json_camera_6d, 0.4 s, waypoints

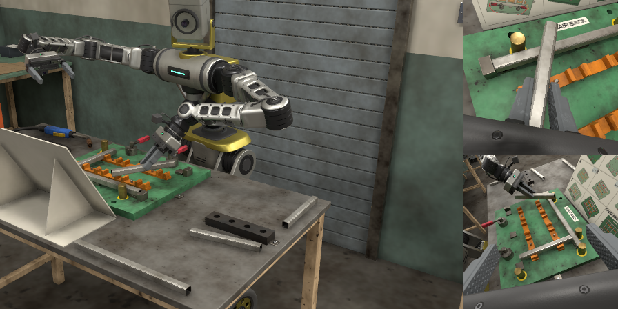R -610 -268 1812, 64 64 -43, -70 25 -67, 110. L -268 31 1629, -65 76 -2, -42 -34 84, 20. Base. Camera 726, 2 -93 -36
{"right": {"position": [-0.610, -0.268, 1.812], "rotation": [0.316, -0.729, -0.607, -0.702, 0.251, -0.667], "gripper": 0.110}, "left": {"position": [-0.268, 0.031, 1.629], "rotation": [-0.635, -0.554, -0.539, -0.420, -0.338, 0.842], "gripper": 0.020}, "base": [0.000, 0.000, 0.000]}

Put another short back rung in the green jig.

{"right": {"position": [-0.610, -0.268, 1.812], "rotation": [0.315, -0.730, -0.607, -0.702, 0.251, -0.667], "gripper": 0.110}, "left": {"position": [-0.380, -0.010, 1.734], "rotation": [-0.422, -0.454, -0.785, -0.791, -0.238, 0.563], "gripper": 0.000}, "base": [0.000, 0.000, 0.000]}
